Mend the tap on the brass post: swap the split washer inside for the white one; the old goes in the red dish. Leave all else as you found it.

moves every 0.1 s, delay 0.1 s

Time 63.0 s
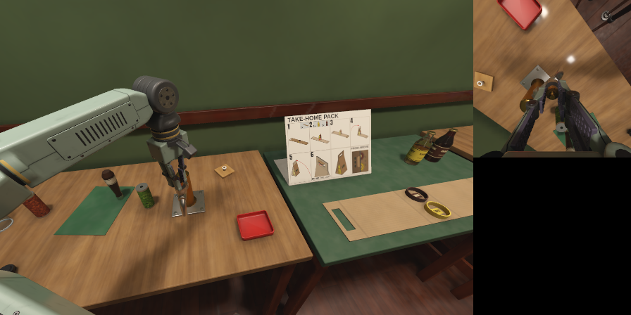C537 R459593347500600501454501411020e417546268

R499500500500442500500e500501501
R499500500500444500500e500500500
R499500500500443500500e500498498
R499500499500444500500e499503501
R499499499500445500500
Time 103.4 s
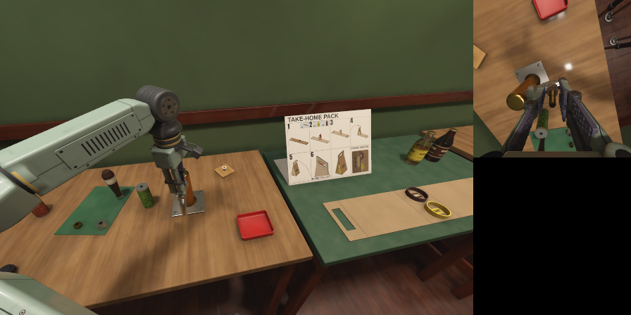C537 R459598347500600500482500402021e415551269

hold
hold
hold
R500498500
R500495500
R500490500
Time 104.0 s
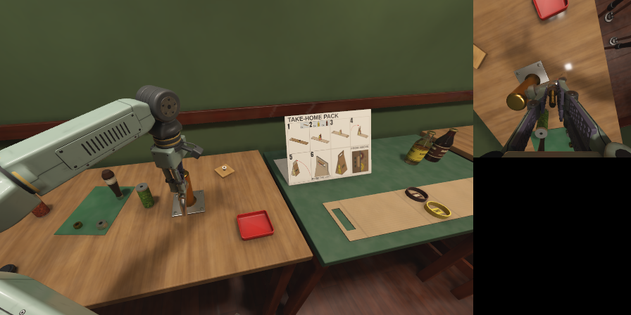C537 R459598347500600500481500402017e415551269

R500486500
R500481500500498500500
R500478500500497500500
R500479500500496501500
R501482500500496500500
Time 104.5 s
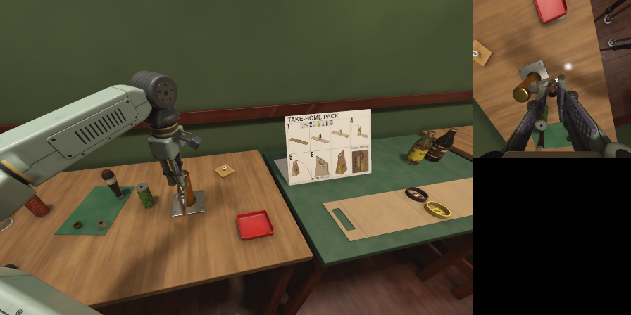C537 R459589347500600500484500401017e417547269

R506483499500496500500
R513484498500496500500e508486502
R526492496500497500500
R537502495500497500500e505499514
R544511494500496500500e503508521
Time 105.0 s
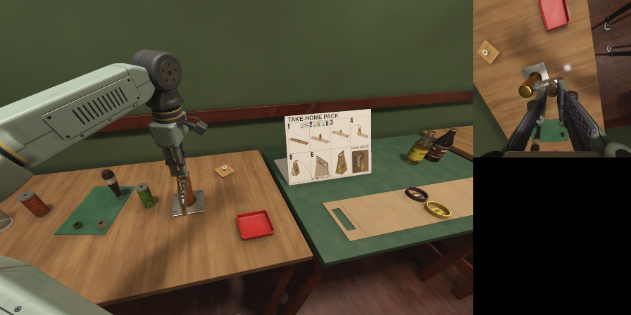C537 R464581347500600500491500400017e420541270

R545518494500496500500
R545522494500497499500
R545525494500497499500e506513528
R543527494500496499500e506517530
R541530494500496499500
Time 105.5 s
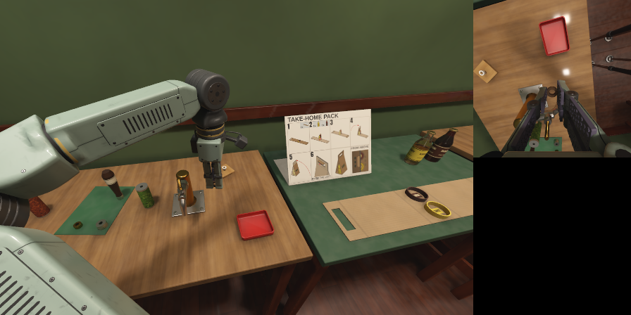C537 R488591343499600500497500400017e423545282

R539531494500496500500e511512528
R537533495500497500500e510522532
R535537496500497499500e512521530
R531539496500496499500
R522535496500496499500
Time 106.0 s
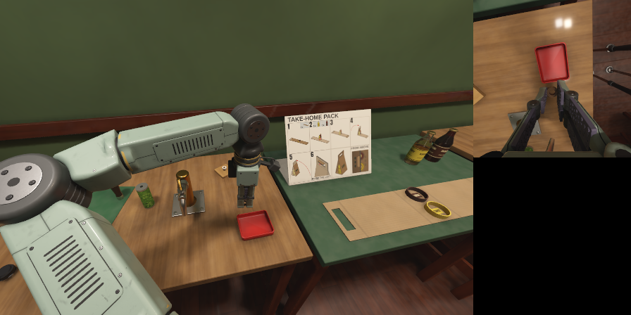C537 R509608340499600500504500400017e429553298

R514530498500497499500
R507523499500497500500
R504516499501496500500
R501508500
hold
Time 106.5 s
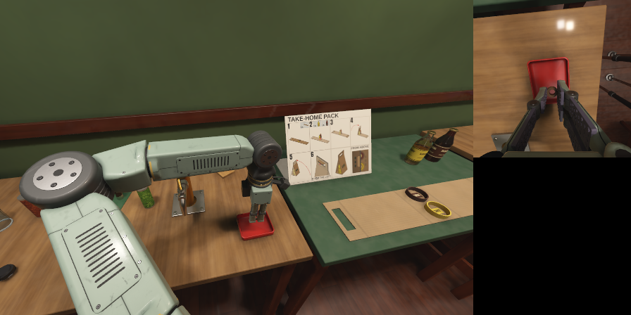C537 R516623339500600500511500401017e433557304

hold
hold
R499505503
R499512506
R499518504
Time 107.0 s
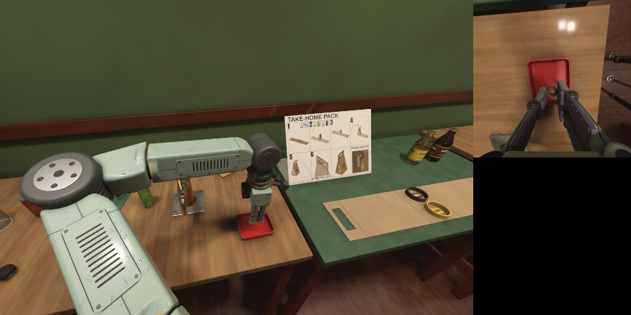C537 R516624340500600501512501401017e433558305

R500521501
R500521500500500500500
R500517500
R500511500
R500505500
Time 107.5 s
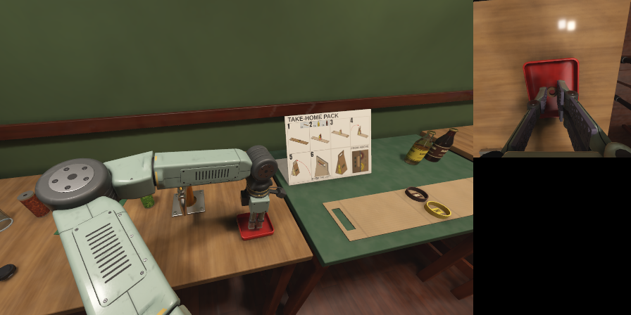C537 R516634341500600500512500401017e433562306

hold
hold
R500500500
hold
R500500500500500500511
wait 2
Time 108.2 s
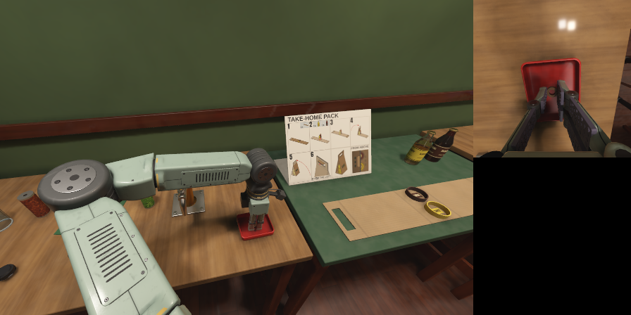C537 R516636341500600500512500401018e433563307

hold
R500499500
R500496500500497500500
R500492500500494500500
R500487500500493500500
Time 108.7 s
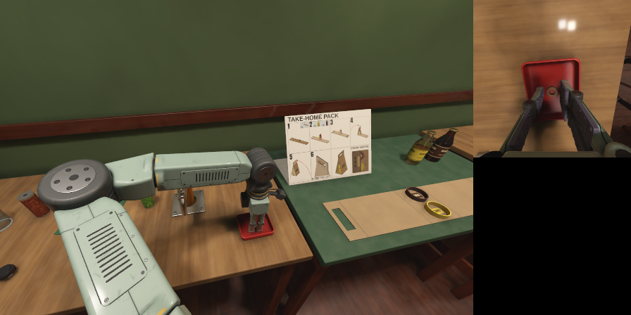C537 R516635341500600500513500401029e433562307

R499483501500493500507
R497482506500492500500
R494482514500492500500
R490484526500493500500
R486487535500493500500
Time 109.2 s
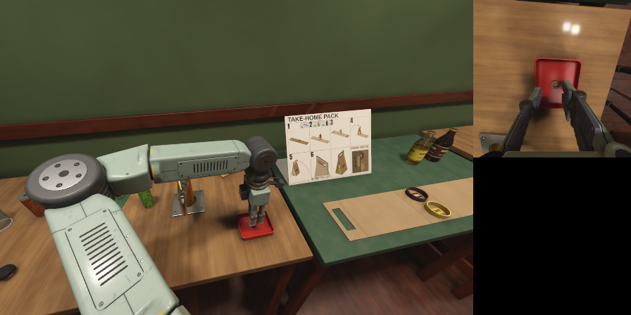C537 R515627343500600500527500404035e433558305

R483489541500493500500
R482490546500492500500
R480492549500492500500
R480495548500493501500
R480496549501493501500
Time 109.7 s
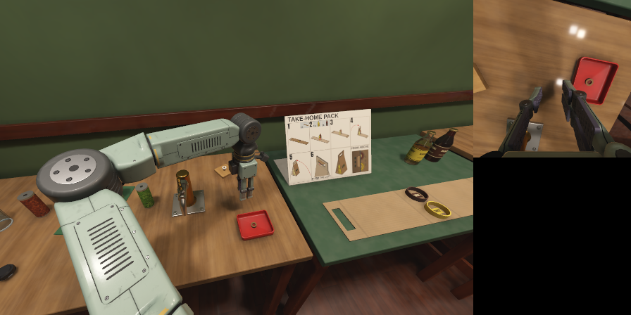C537 R506621365500600499540499408036e436558308

R481497548501493500500
R480499549501493500500
R480500550501492501500
R480502549501492501500
R481504547501493500500
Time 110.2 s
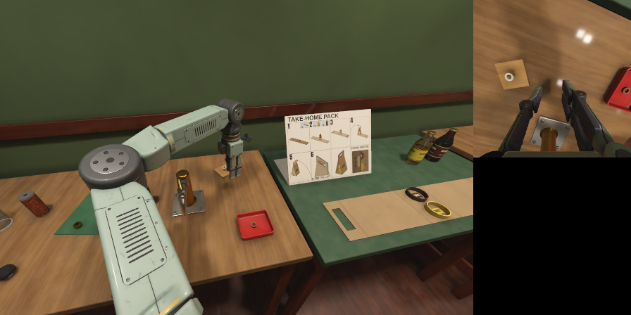C537 R495619391500600499552499414036e445561317

R483508541501493500500
R487509533501493501500
R492511522501493501500
R496511512502493501500
R498507505
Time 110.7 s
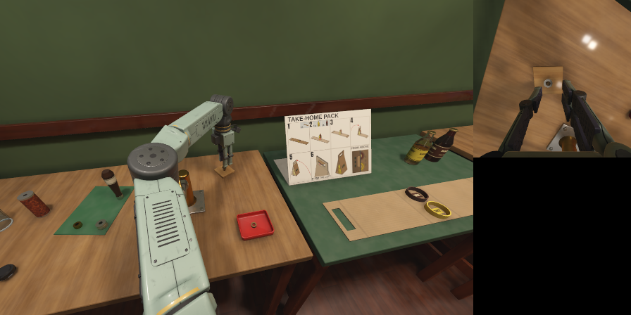C537 R488623410500600499563499422036e458566326

hold
R500500500500500500500
hold
hold
R501505500
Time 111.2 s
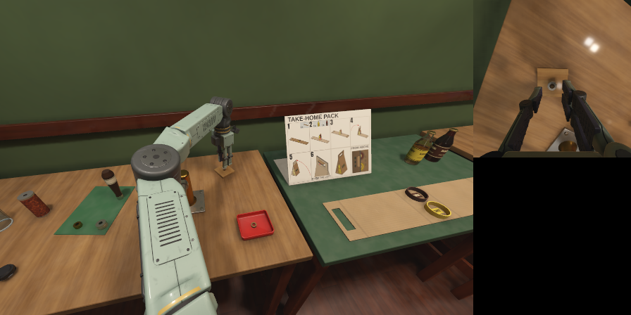C537 R487624412500600500566500425036e458567326

R500510501
R500514501
R500515501
R500511500
R500506500
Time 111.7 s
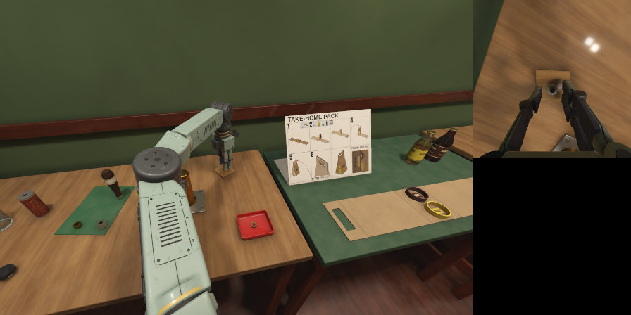C537 R487630412500600500566500424036e458569326

R500503500
hold
hold
R500500500500500500477
hold
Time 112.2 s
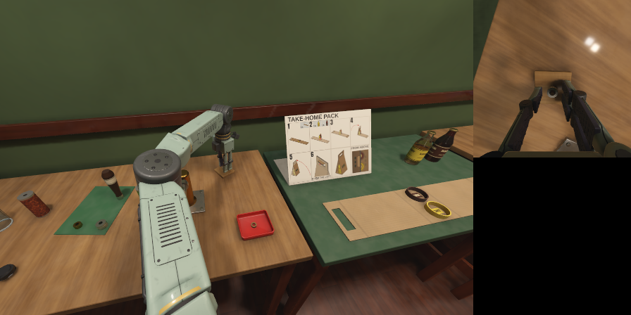C537 R487632412500600500566500424036e458570327

hold
hold
hold
hold
hold
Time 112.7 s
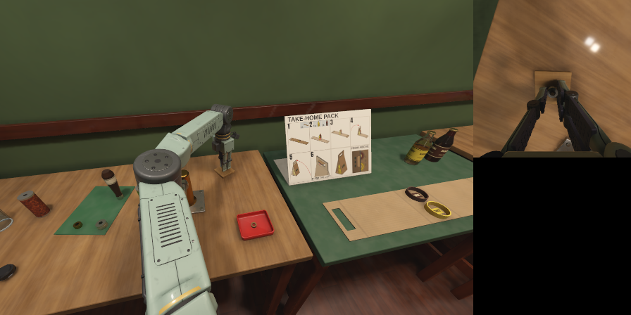C537 R487632412500600500566500424017e458570327

R500500500500500500494
hold
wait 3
R500497500
R500494500500499500500
R500490500500495500500
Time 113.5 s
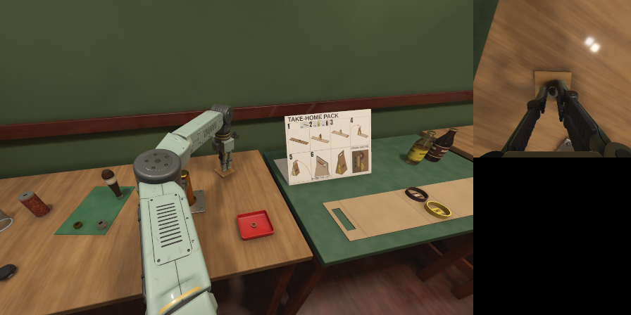C537 R487631412500600500566500424017e458570326

R500486499500491500500
R499480497500489500500
R498475494500488500500
R494468487500488500500
R490463479500488500500
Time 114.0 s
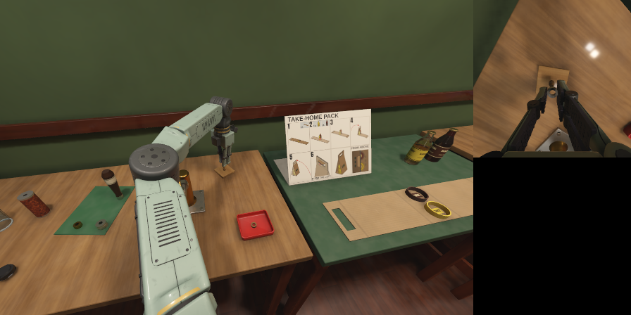C537 R487623411500600500576500435017e457565325

R487462471500489500500
R484462465499489500500
R483465461499489499500
R482466459499488499500
R481469458499488500500
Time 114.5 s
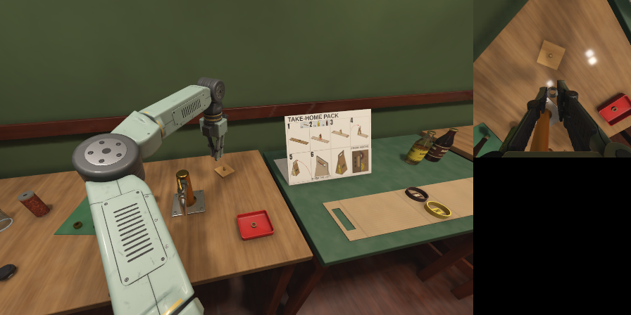C537 R480603395500600501588501453017e443553312

R480470456499488500500
R480473455499489500500e476484462
R480476454498489499500e475496464
R480477453498488499500e475499462
R479479454499488500500
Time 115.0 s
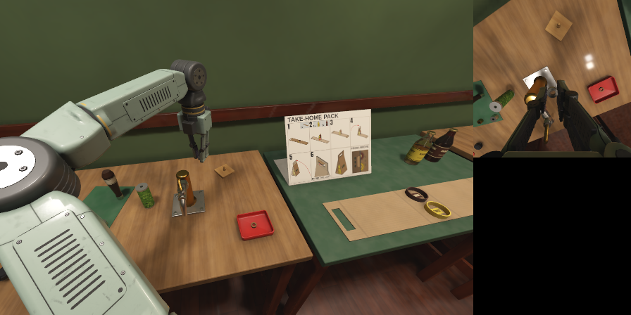C537 R469588372500600501596501473017e429544292

R480483456499489500500
R482488459499489500500
R486497469499488500500
R490505478499488500500
R495511489499489499500
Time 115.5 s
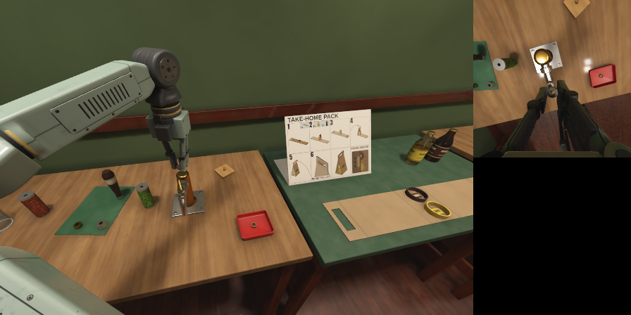C537 R460581350499600501600501494017e421541271

R498513496499490499500
R500511500500493500500
R500507500
hold
hold
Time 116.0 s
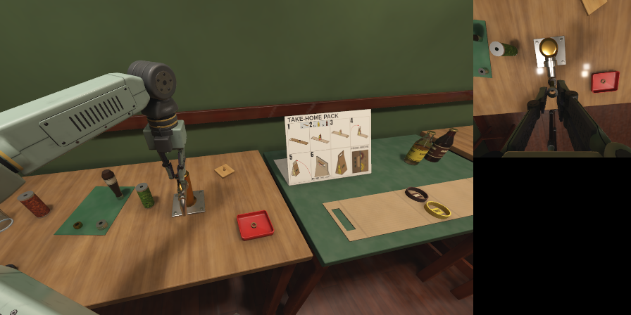C537 R458586347500600500600500509017e419541268

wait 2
R500501501
R500502501
R500504500
R500505500
R500505500
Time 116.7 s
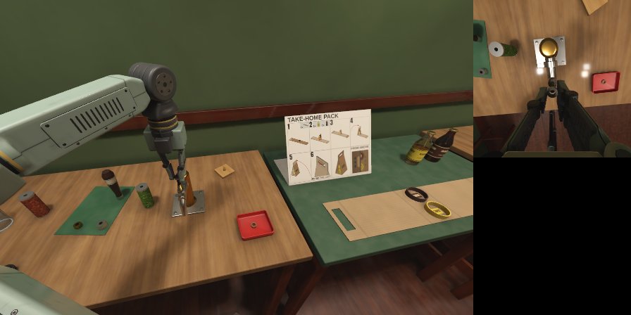C537 R458587347500600500600500508017e419542268

R500505500
R500506500
R500506500
R500506500
R500505500
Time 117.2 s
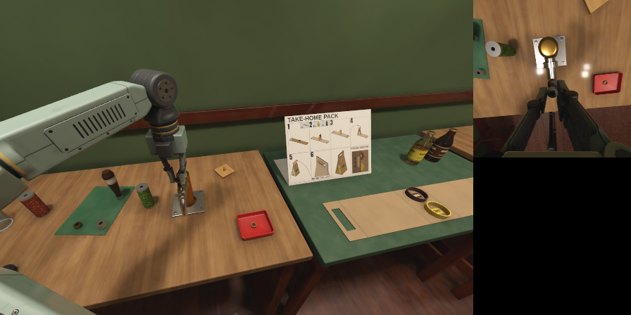C537 R458590348500600500600500508017e419543268

R500505500
R500505500
R500506500
R500506500
R500505500
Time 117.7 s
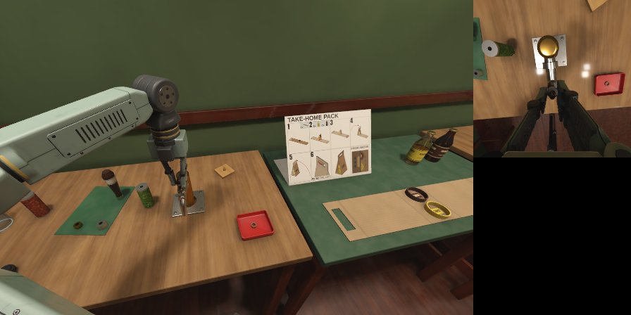C537 R458593348500600500600500508017e418544268

R500505500
R500506500
R500506500
R500505500
R500505500
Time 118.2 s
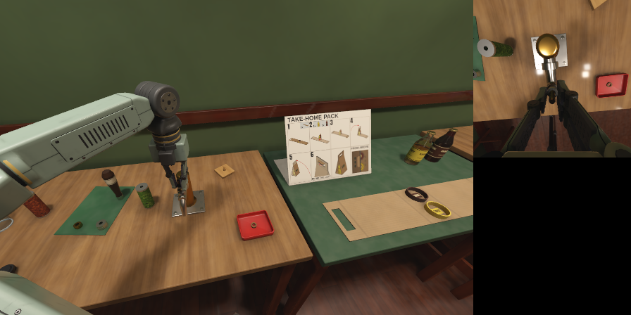C537 R459596348500600500600500508017e417545268

R500506500
R500506500
hold
hold
hold
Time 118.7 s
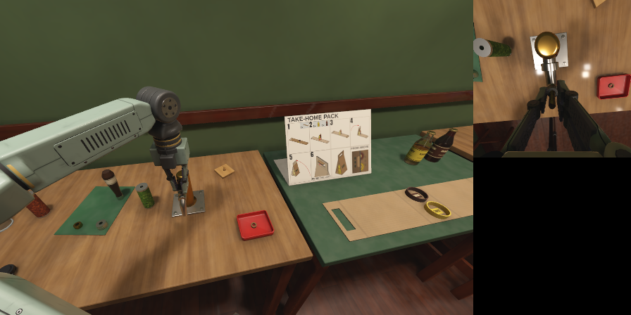C537 R458598348500600500600500508017e417546268

R500500500500500500514
hold
R500499500
hold
hold
hold
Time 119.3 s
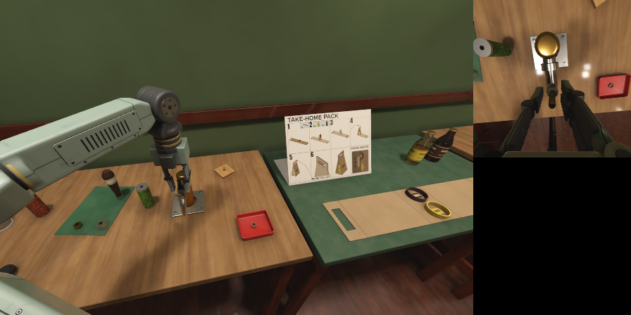C537 R458598348500600500600500508031e417546268

R500498500500498500500e499504501
R500493500500494500500e497509504
R500486500500491500500e498506503
R500480500500489500500
R500476500500489500500
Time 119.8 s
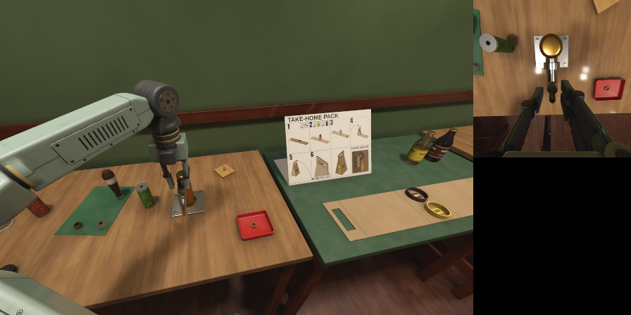C537 R458594347500600500598500518031e416548269

R500475500500490500500
R496478500500490500514
R490481499499490500500
R479487498500489500500
R467496496500489500500
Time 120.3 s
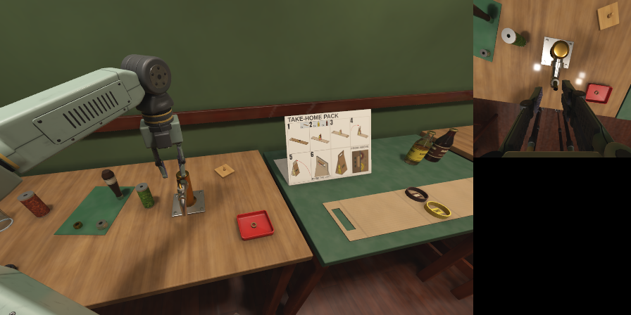C537 R456582347500600500593500536038e419542268

R458505495500490500500
R453512496500490500500
R452517496500490500500
R453519495500490500500
R452522495500490501500
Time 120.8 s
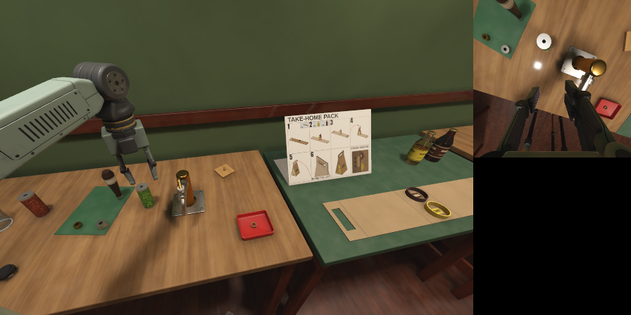C537 R432587345501600500584499554045e416545259

R454523495500490501500
R454525496500490501500
R455527496500490500500
R456530496500489500500
R459531496500490501500
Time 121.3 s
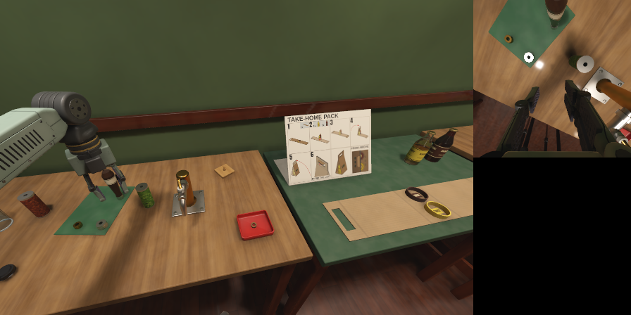C537 R408600343501600500573500568045e412552254

R462533496500490501500
R463536496500490501500
R470535497501490501500
R478533498501490501500
R488527499500489500500
